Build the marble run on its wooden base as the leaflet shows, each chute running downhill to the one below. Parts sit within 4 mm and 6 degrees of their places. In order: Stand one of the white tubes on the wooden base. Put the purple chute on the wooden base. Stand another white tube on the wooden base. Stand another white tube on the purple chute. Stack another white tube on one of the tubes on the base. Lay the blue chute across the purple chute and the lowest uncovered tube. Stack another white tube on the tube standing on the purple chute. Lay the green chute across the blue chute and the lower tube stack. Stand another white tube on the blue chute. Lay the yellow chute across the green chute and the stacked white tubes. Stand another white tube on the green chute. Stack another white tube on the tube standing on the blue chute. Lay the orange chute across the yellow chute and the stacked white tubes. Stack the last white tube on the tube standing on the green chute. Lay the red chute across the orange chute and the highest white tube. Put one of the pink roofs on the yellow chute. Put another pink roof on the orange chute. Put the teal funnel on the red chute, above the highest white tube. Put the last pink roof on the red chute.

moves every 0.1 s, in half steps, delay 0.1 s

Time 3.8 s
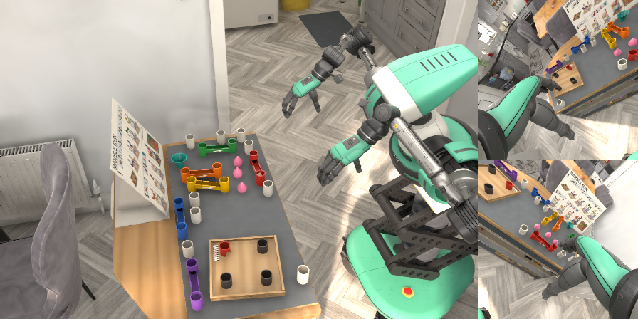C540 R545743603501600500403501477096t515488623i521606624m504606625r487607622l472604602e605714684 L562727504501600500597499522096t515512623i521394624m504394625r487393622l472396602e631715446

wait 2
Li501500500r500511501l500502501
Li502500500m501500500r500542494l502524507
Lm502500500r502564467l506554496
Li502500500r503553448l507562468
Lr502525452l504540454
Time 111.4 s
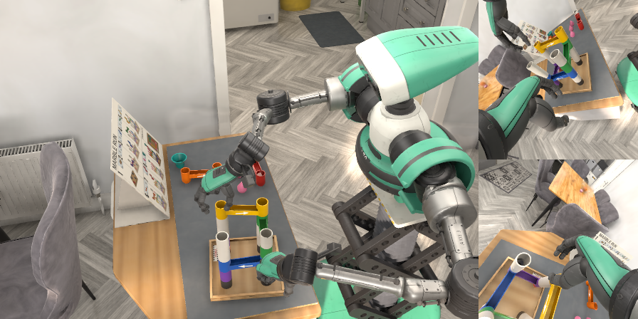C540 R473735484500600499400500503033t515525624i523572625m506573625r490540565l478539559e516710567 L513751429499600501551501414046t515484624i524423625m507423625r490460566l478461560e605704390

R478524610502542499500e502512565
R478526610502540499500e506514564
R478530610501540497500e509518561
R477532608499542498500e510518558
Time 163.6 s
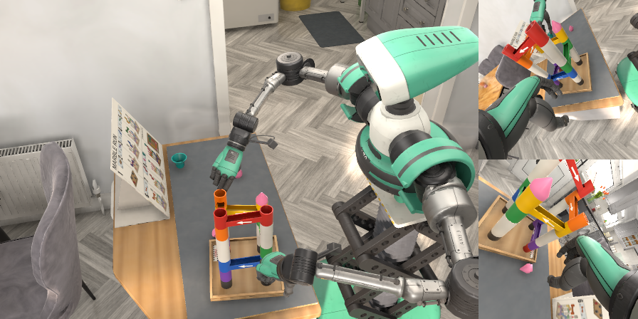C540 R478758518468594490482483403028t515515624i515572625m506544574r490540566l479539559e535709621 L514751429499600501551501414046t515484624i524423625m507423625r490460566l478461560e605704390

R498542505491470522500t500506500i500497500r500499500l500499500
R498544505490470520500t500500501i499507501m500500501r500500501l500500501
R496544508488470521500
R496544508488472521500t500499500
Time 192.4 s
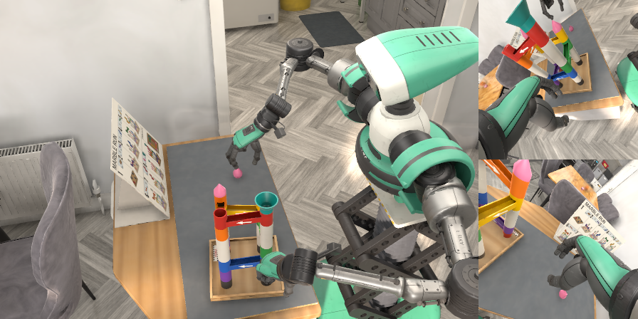C540 R493750545498600500402498480046t515516625i524577625m507577625r490540566l478539560e547700632 L513751429499600501551501414046t515484624i524423625m507423625r490460566l478461560e605704390

R483556595
R483558595
R483558595501502497500
R482560593
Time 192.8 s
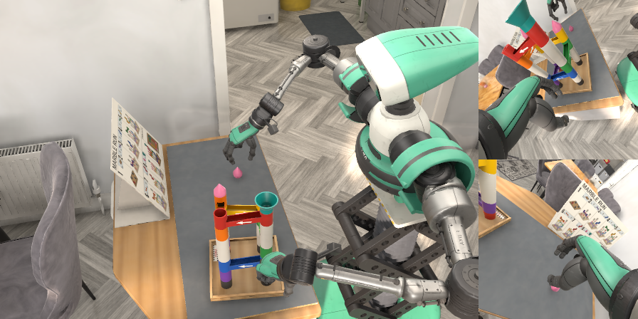C540 R489762564499600500402499480046t515516625i524577625m507577625r490540566l478539560e562702640 L514751429499600501551501414046t515484624i524423625m507423625r490460566l478461560e605704390

R485560588499500498500
R485560584
R488554572
R492548554
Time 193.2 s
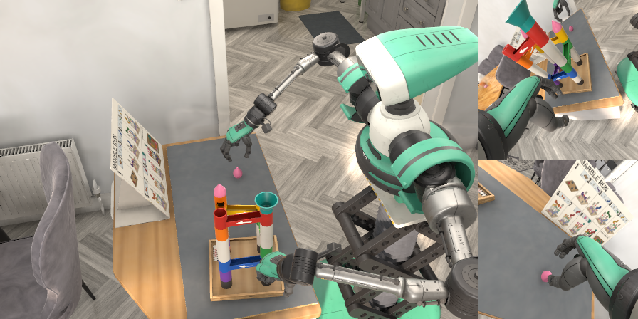C540 R486774581500600499402500480046t515516625i524577625m507577625r490540566l478539560e570702642 L514751429499600501551501414046t515484624i524423625m507423625r490460566l478461560e605704390

R494536532
R497524516
R499512504
hold
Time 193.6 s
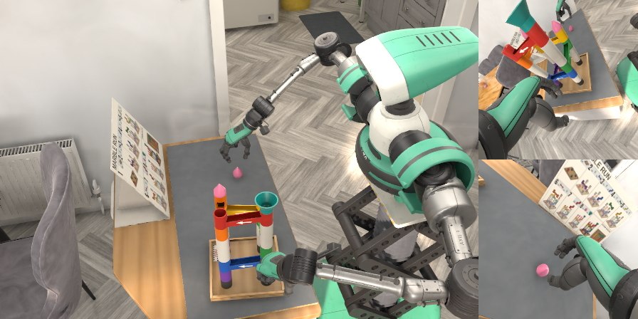C540 R485779585500600499402500480046t515516625i524577625m507577625r490540566l478539560e571702642 L513751429499600500551501414046t515484624i524423625m507423625r490460566l478461560e605704390

hold
R500498500
R500502500
R498516501
R497534499
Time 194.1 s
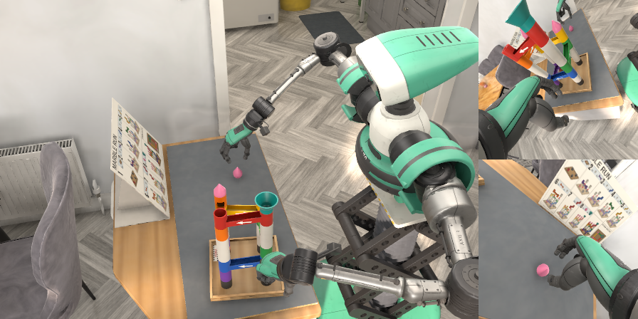C540 R485781585500600499402500480046t515516625i524577625m507577625r490540566l478539560e570702642 L514750429499600500551501414046t515484624i524423625m507423625r490460566l478461560e605704390

R499554498
R500564500501500497500
R500562500
R500550500t500504500i500497500m500497500
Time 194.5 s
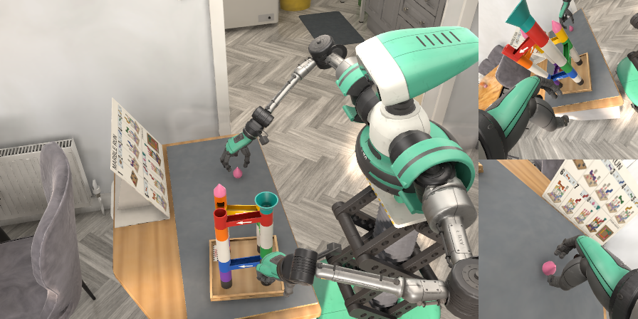C540 R485792585501600500402501480046t515516625i524577625m507577625r490540566l478539560e565705641 L513751429499600500551501414046t515484624i524423625m507423625r490460566l478461560e605704390

R502536499t500506500i500495500m500495500
R500520500m500495500
R500508500t500505500i500495500m500495500
Rt500505500i500495500m500495500
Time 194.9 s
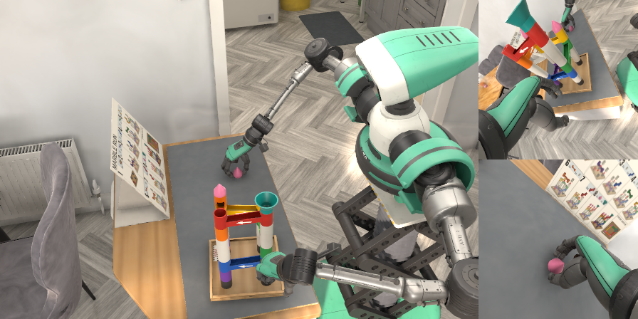C540 R485798585501600500402501480035t515522625i524572625m507572625r490540566l478539560e563706640 L513751429499600500551501414046t515484624i524423625m507423625r490460566l478461560e605704390

R500500500t500505500m500495500
Rt500505500i500495500m500495500
Rt500500499i500495500m500500499
Ri500498500m500500499
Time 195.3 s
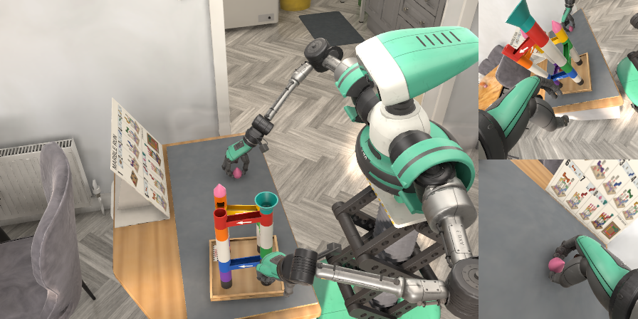C540 R485798585501600500402501480030t515523625i524567626m507569626r490540566l478539560e563706640 L514751429499600500551501414046t515484624i524423625m507423625r490460566l478461560e605704390

Rt501512497i499497499m499494498r500500499l501500499
Rt502523495i499494498m499490498r500500497l501500497
Rt502522495i499493498m499490497
Rt501519495i499492498r500500497
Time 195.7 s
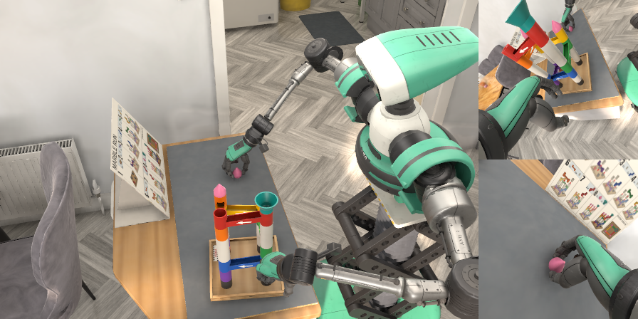C540 R485798585501600500402501480027t516526624i524567625m506569626r490540564l479539557e563706640 L514751429499600500551501414046t515484624i524423625m507423625r490460566l478461560e605704390

Rt501519495i499491498m500489496r500500497l501500497
R500488500i499491497r500500497
R500472500t501520494i499490497r500500497
R499442492m500489496r500500497l500500498
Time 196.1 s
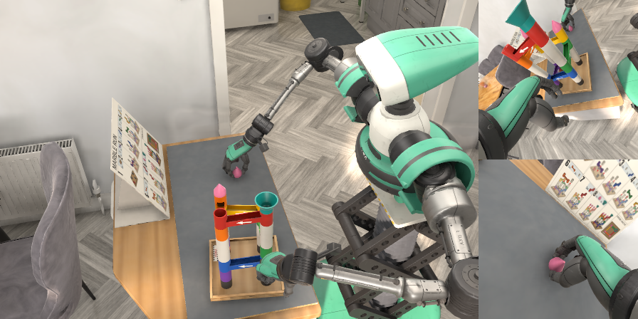C540 R485795585501600500402501480027t516526624i524567625m506569625r490540561l479539555e564706640 L513751429499600500551501414046t515484624i524423625m507423625r490460566l478461560e605704390

R501420478t501521494m500488496l500500498
R499406460t501523493i498490497r500501497
R498402446500500500500t501525492i498489497m500486495l500501498
R495404432t502526492i498488497
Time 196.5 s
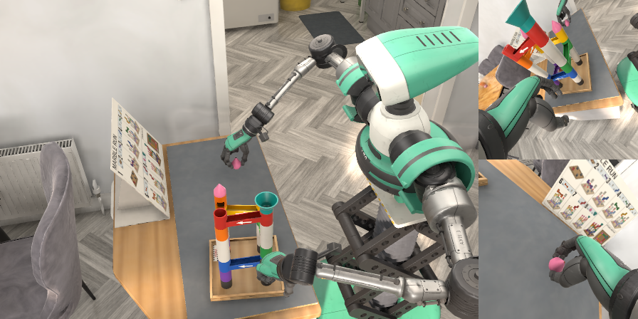C540 R484778578501600500402501481027t515526624i524567625m506569625r491540558l479539553e566703641 L514750429499600500551501414046t515484624i524423625m507423625r490460566l478461560e605704390

R496410423r499501499e460490489
R496416417l500501499
R493416415
R496422412r500502499
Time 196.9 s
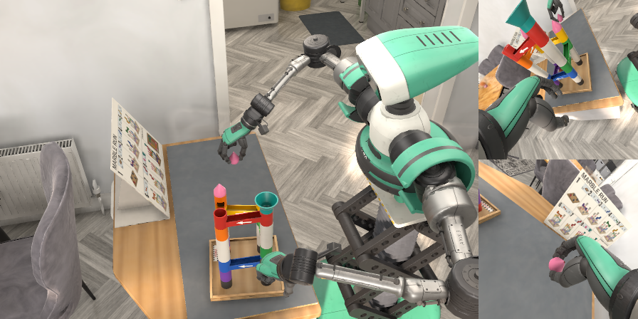C540 R484760562501600500402501481027t515526624i524567625m507569625r490541557l478541551e556701637 L514751429499600500551501414046t515484624i524423625m507423625r490460566l478461560e605704390

R495424408
R494426406
R494428405
R494430405e426472435
